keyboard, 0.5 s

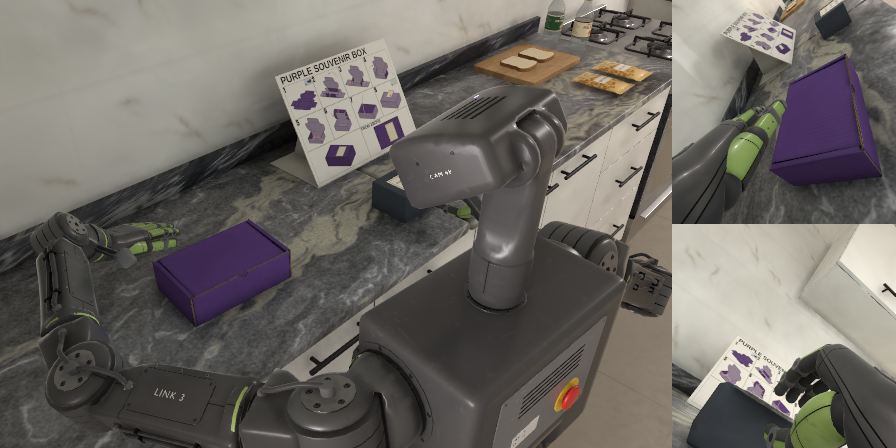R 244 773 1234, -68 34 65, -24 -94 24, 30, tips 15 24 124, 21 69 126, 4 70 125, -13 70 122, -28 72 109. L -353 733 897, 7 98 18, -40 20 -90, 30, tips 57 -104 74, 27 -143 97, 4 -153 102, -18 -145 97, -40 -123 85. Base. Camera 1759, 0 57 82, 100 0 0

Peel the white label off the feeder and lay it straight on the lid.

R> a11 w11 L> thumb 0 1 0
